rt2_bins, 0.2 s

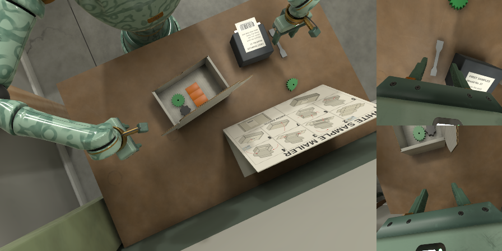R 469 -259 182, -1 18 -98, 100 7 0, 59. L 413 373 72, 16 -5 -99, -9 -100 3, 58. Base. Camera 593 -135 1051, -8 5 -100, 50 87 1

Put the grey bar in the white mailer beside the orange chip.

0 128 128 128 128 128 128 118 127 129 125 130 128 129 121 128 128 128
